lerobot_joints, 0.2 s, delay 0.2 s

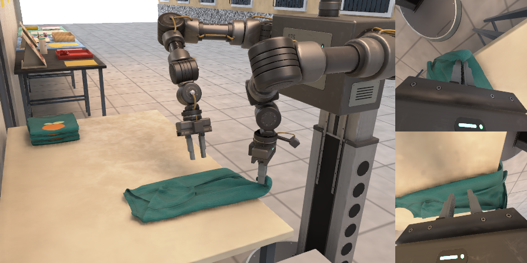R joints 96 26 -122 114 -39 -4 84, 453 -100 75, 1 37 -93, -100 2 0, 30. L joints 93 3 -121 129 -64 -16 -20, 325 90 51, 0 0 -100, 78 62 1, 3. Torso joints 751. Base. Camera 938 866 583, -42 -83 -36, -90 44 1
{"right_j1.pos": 96.1, "right_j2.pos": 26.4, "right_j3.pos": -122.2, "right_j4.pos": 114.2, "right_j5.pos": -39.2, "right_j6.pos": -4.4, "right_j7.pos": 83.9, "right_grip.pos": 27, "left_j1.pos": 93.2, "left_j2.pos": 3.4, "left_j3.pos": -120.9, "left_j4.pos": 129.3, "left_j5.pos": -63.8, "left_j6.pos": -16.4, "left_j7.pos": -20.2, "left_grip.pos": 3, "t1.pos": 751.1, "forward.pos": 0.0, "left.pos": 0.0, "turn_left.pos": 0.0}

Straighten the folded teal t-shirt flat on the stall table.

{"right_j1.pos": 92.1, "right_j2.pos": 20.6, "right_j3.pos": -121.9, "right_j4.pos": 100.5, "right_j5.pos": -37.7, "right_j6.pos": 0.5, "right_j7.pos": 79.3, "right_grip.pos": 27, "left_j1.pos": 93.3, "left_j2.pos": 3.5, "left_j3.pos": -120.8, "left_j4.pos": 129.4, "left_j5.pos": -63.8, "left_j6.pos": -16.3, "left_j7.pos": -20.2, "left_grip.pos": 0, "t1.pos": 750.5, "forward.pos": 0.1, "left.pos": 0.0, "turn_left.pos": 0.0}
